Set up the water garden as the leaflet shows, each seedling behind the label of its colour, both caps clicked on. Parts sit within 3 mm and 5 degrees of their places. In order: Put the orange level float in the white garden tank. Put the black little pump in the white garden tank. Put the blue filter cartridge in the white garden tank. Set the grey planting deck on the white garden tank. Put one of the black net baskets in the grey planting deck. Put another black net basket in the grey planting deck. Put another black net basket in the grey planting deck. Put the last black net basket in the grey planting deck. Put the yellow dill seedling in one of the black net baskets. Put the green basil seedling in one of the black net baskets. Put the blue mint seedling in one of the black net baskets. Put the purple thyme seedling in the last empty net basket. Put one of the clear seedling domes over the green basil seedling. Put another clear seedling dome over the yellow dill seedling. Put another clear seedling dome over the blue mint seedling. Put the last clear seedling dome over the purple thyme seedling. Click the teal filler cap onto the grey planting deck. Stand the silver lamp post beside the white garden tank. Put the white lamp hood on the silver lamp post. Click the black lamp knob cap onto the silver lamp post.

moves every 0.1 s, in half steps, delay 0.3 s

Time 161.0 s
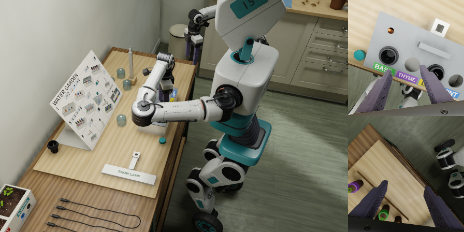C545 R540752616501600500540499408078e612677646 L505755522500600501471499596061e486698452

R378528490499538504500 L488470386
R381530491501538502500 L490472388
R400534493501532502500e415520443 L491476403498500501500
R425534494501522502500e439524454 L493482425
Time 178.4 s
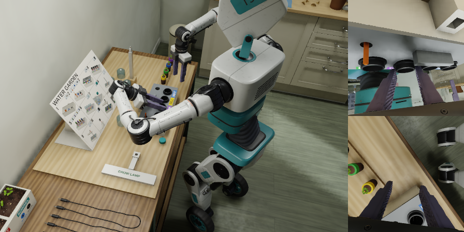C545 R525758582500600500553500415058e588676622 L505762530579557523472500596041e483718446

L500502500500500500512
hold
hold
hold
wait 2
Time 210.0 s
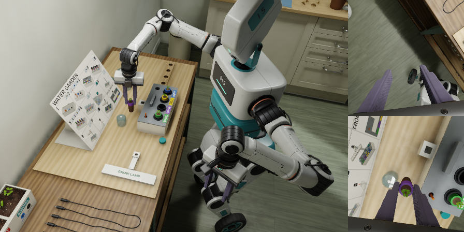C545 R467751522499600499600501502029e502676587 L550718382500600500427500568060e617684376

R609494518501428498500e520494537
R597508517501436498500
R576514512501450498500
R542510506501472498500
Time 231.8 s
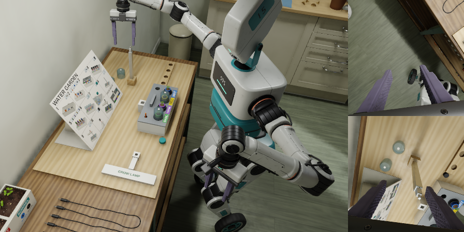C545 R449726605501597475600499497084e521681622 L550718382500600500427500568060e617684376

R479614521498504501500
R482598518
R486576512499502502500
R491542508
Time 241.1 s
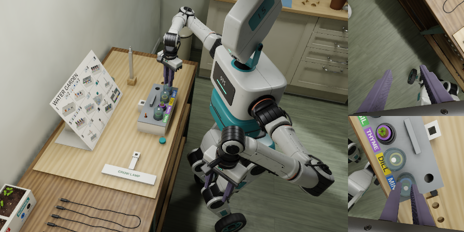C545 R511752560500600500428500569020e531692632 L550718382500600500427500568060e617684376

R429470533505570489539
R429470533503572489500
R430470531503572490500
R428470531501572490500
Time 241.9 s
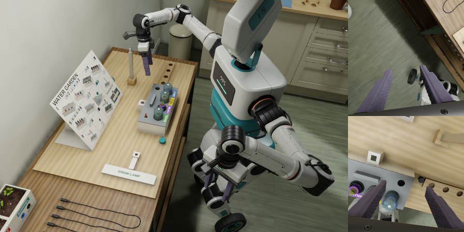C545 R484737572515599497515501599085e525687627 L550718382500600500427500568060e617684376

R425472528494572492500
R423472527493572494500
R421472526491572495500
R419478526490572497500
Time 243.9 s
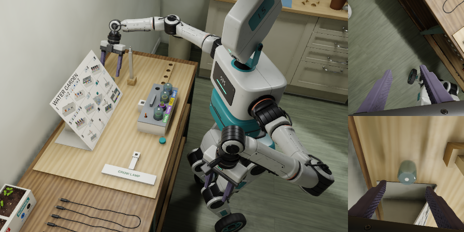C545 R429765592485591461594501466085e513697617 L550718382500600500427500568060e617684376

R500544500
R500524500
hold
hold
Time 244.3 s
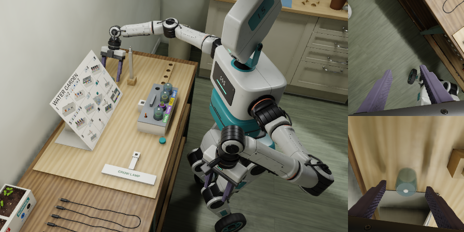C545 R429775593486591460594500467085e512701616 L550718382500600500427500568060e617684376

R502500501500500500461
hold
hold
hold
hold
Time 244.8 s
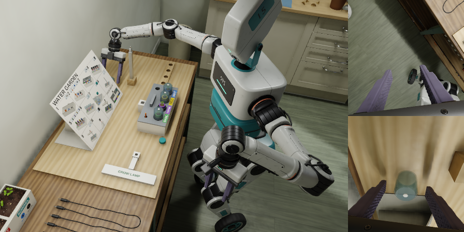C545 R429777592486591460594500467085e512703615 L550718382500600500427500568060e617684376

hold
hold
hold
R506464495
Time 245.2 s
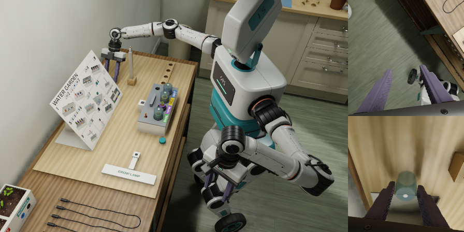C545 R429777593486591460594500467048e512703616 L550718382500600500427500568060e617684376

R511424491500498500500
R515396486500496500500
R520388483500494500500
R525394478500494500500e518458516
R533406472498492499500e519460514
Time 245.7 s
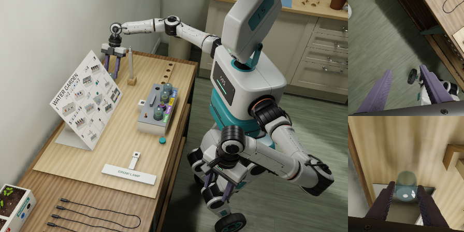C545 R430766591486591460595500468048e514699618 L550718382500600500427500568060e617684376

R554430453498486499500e527476523
R576456435501482498500
R589478426501478498500
R594494422498476499500
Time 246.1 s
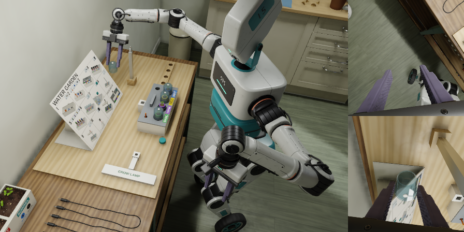C545 R437744586488590459596501473048e518690622 L550718382500600500427500568060e617684376

R596502418498476499500
R596504418499476498500
R596504418499476498500
R596504418498476499500
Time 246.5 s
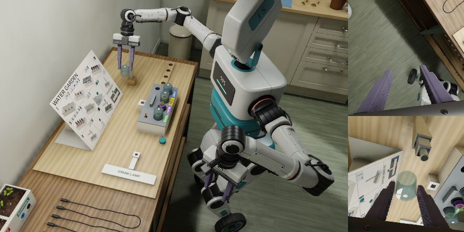C545 R457740569495591458599501489048e526690629 L550718382500600500427500568060e617684376

R596504418498476499500e502494501
R596502418499476498500
R596504418499476498500
R593508421499478498500
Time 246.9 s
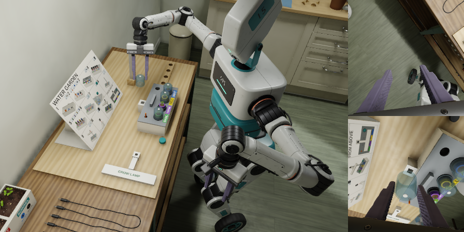C545 R478741551502591458600501507048e529692631 L550718382500600500427500568060e617684376

R578518434499480498500
R559526449499484498500
R531518472
R511506493498498499500
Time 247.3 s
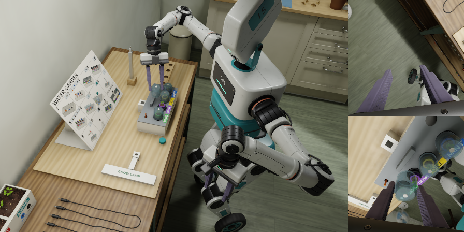C545 R498742534510591459597500524048e526689629 L550718382500600500427500568060e617684376

hold
hold
hold
hold
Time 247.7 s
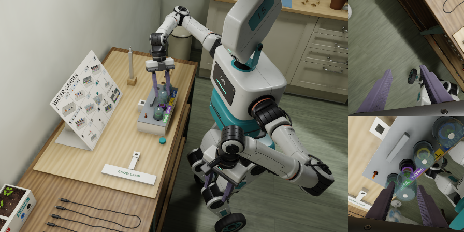C545 R504745529512591460596500529048e523689626 L550718382500600500427500568060e617684376

R497520497e497500497
R497542497e495502494
R499548498
R498542499
R500534500
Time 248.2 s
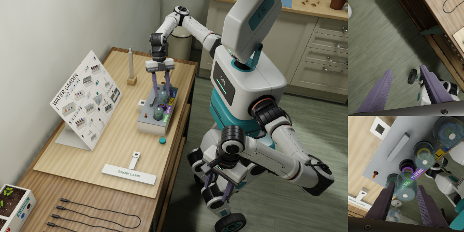C545 R504747529512591459596500529048e523689626 L550718382500600500427500568060e617684376

R500524500
R502518501502500501497
hold
hold
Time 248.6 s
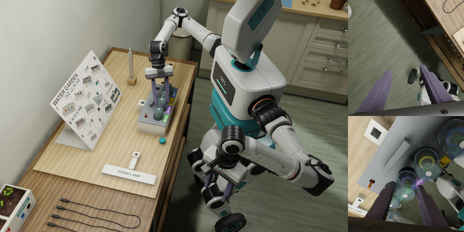C545 R503755529512590459596500529048e523691626 L550718382500600500427500568060e617684376

hold
hold
hold
hold
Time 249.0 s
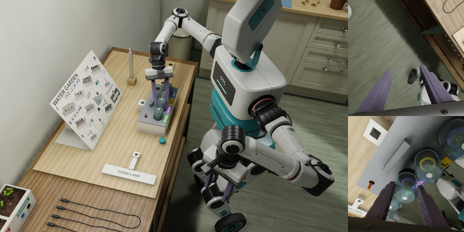C545 R503757528512590459596500529047e523692626 L550718382500600500427500568060e617684376

R500504500
R498500499502500499517
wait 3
R500494500
R500470500
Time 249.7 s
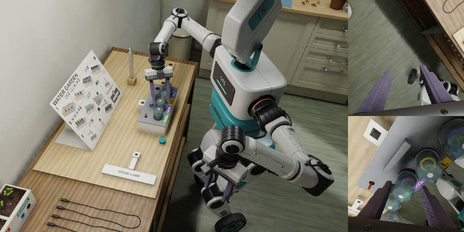C545 R503757528513591460596499529064e522692625 L550718382500600500427500568060e617684376

R500450500504500501500
R502462501527500508500
R502482501552500516460e437428412
R500498500556500517460
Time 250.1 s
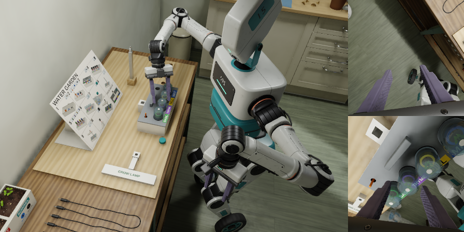C545 R503752528512591460596500529064e522691625 L550718382500600500427500568060e617684376

R499508502546500514460
R501506502525500507500
R499498502508500502477
hold
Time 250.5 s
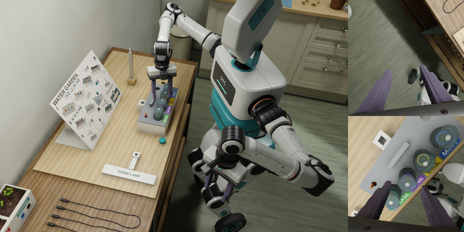C545 R503749529503600493596499529054e512678610 L550718382500600500427500568060e617684376

R502502501
R501514498
R500524500
R500530500
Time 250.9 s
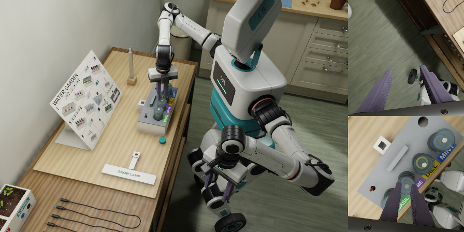C545 R503749529500600501596499529020e509675603 L550718382500600500427500568060e617684376

R500528500
R502522501
hold
hold
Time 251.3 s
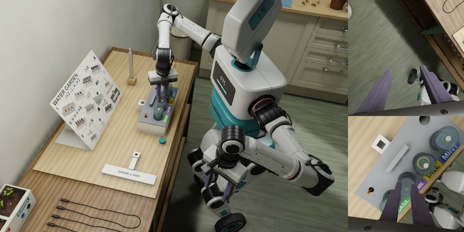C545 R503753529500600500596500529020e508677603 L550718382500600500427500568060e617684376

R500494500
R500472492500498500540
R501466456500496500540e490472457
R505476420500492500540e477468418
R508488396500488500535
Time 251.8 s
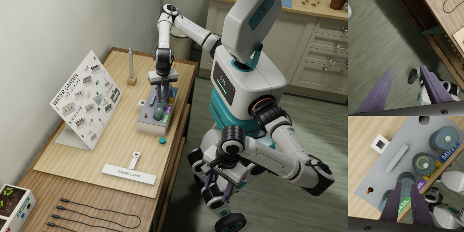C545 R503752529500600500596499529020e508677603 L550718382500600500427500568060e617684376

R509500392500488500500
R507528406500490500500
R505558420498492499500
R502582430498492499500
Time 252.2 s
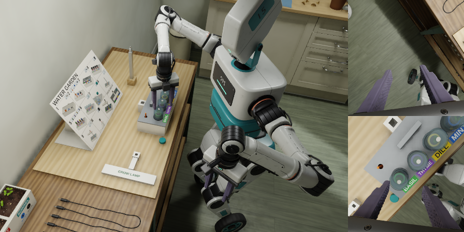C545 R505748511501600501593499535070e504672588 L550718382500600500427500568060e617684376

R502592438498492501500e487540431
R503588457
R501574475498498501500
R500544492
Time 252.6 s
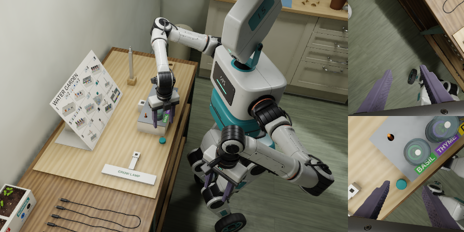C545 R506762493501600502591498541070e499677567 L550718382500600500427500568060e617684376

hold
hold
hold
R498500499
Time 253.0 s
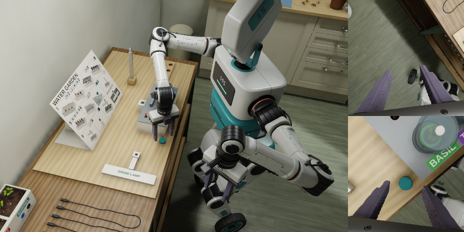C545 R506774488501600501590499543070e497684559 L550718382500600500427500568060e617684376

hold
R498510499
R498528501
R498538501
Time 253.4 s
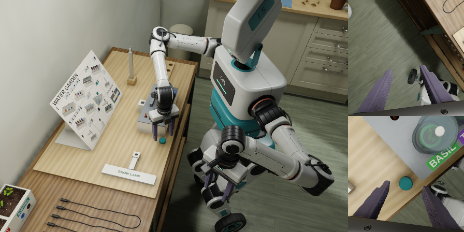C545 R506774488500600500590500543070e497684559 L550718382500600500427500568060e617684376

R500536500
R500522500
R500510500
R500502500
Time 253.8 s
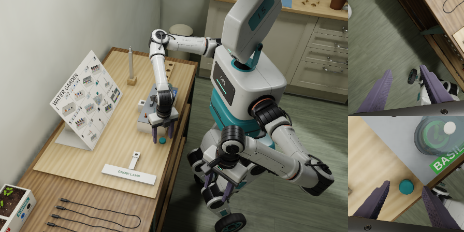C545 R506780489500600501590499543070e497687559 L550718382500600500427500568060e617684376

hold
R500500500499500502460
R500500500500500500460
R500500500500500500460
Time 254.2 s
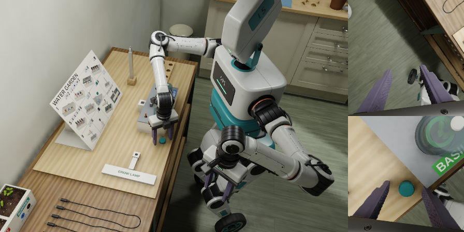C545 R506782489500600500590499543070e497689558 L550718382500600500427500568060e617684376

hold
hold
R500500500500500500469
hold
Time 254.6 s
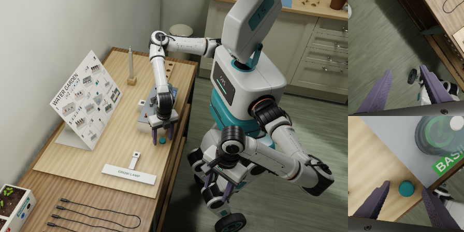C545 R506782489500600500590500543066e497689558 L550718382500600500427500568060e617684376

hold
hold
hold
hold
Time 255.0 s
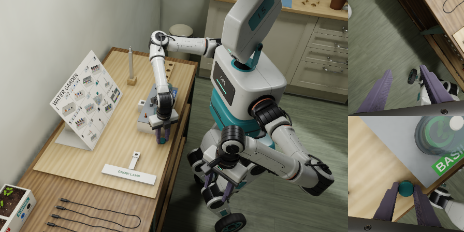C545 R506782489500600500590500543032e497688558 L550718382500600500427500568060e617684376

hold
R499462504500498500500
R499422510
R497398522500498500500
R498392535501496498500
R495392553501492498500e516444563
R492402567502490501500
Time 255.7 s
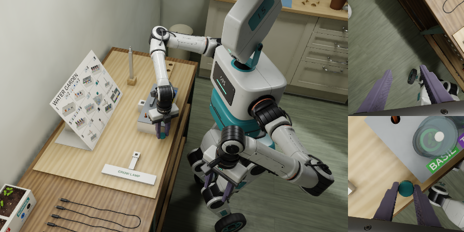C545 R506771490500600500590500544032e497684561 L550718382500600500427500568060e617684376

R493428579502490501500
R490456589502488499500
R488480603502486499500
R488496617502484499500
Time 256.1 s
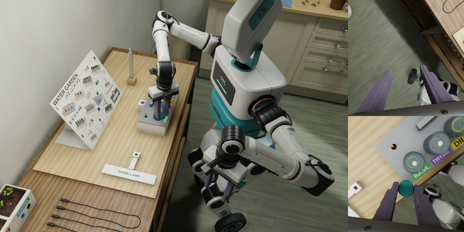C545 R504749502499600499587501549032e501673575 L550718382500600500427500568060e617684376

R486502623502484499500e545526620
R485502625502484499500e556530613
R486504623502484501500e564538607
R486510623502484501500e571546599
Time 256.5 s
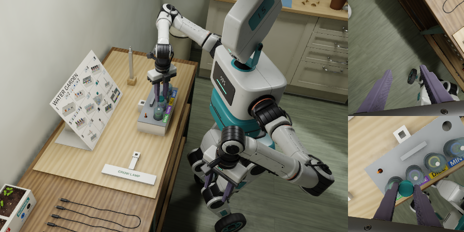C545 R502745526500600500581500559032e506674598 L550718382500600500427500568060e617684376

R486528615502484499500e569548581
R488548601502486499500
R492562575502490501500
R495562551502494501500
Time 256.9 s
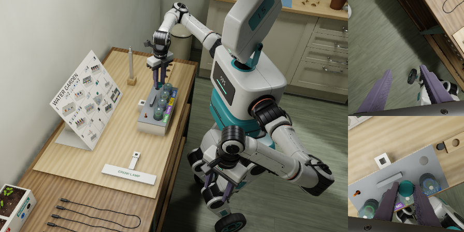C545 R499746553500600499573501568032e521683622 L550718382500600500427500568060e617684376

R497538524
R498514506
R500502500502500501500
hold
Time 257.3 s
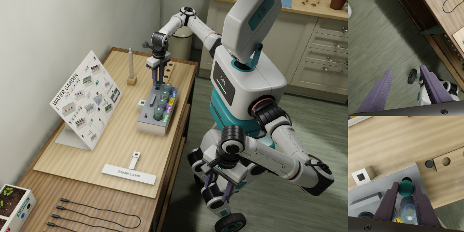C545 R498758567500600499568500573032e533693633 L550718382500600500427500568060e617684376

R500502500
R498514499
R499526498
R499528498499500502500
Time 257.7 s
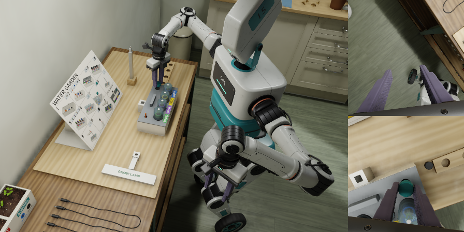C545 R497759568500600500568500573032e533693634 L550718382500600500427500568060e617684376

R500522500
R502518501
R500522500
R498522499
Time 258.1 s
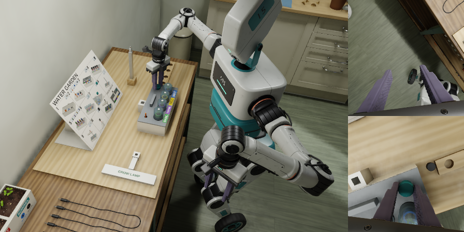C545 R497764567499600500568500573032e533694633 L550718382500600500427500568060e617684376

R500526500
R500528500
hold
hold
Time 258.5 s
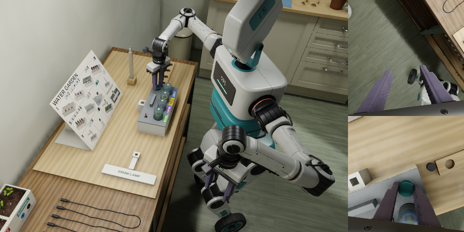C545 R497765567499600501568500573032e533695634 L550718382499600500427499568060e617684376

R500514500
R500502500499500498518
R500500500
hold
hold
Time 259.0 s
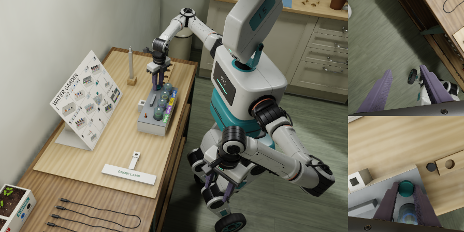C545 R497765567499600501568500573032e533695634 L550718382499600500427500568060e617684376

R500498500
hold
hold
hold
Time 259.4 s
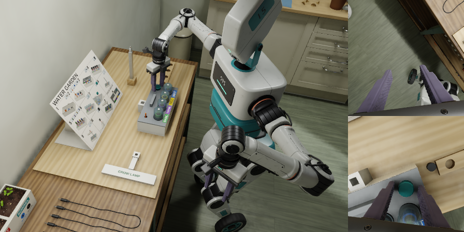C545 R497765567500600500568500573050e533695634 L550718382500600500427500568060e617684376

R500488500
R497472503500502500504
R481452515500514500500
R462436530500530500500
R450426541501540498500
R444420548501546498500
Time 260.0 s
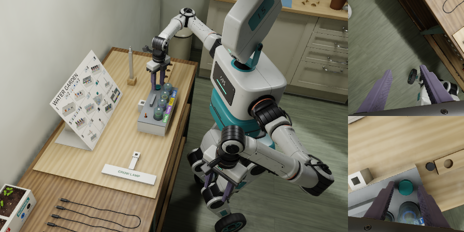C545 R497762568499600500569500573050e533694634 L550718382500600500427500568060e617684376

R439418549500548500500e492474491
R439418551500548500500
R439418551502548501500
R439420551502548501500
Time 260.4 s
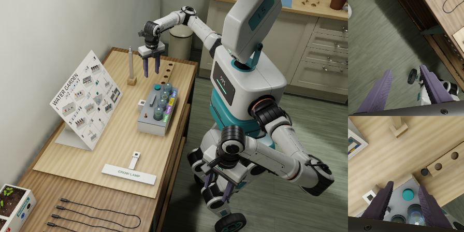C545 R487746576500600500586500550054e533692634 L550718382500600500427500568060e617684376

R437422550500550500500
R437430550500550500500
R439450549502546501500
R447472543501540502500
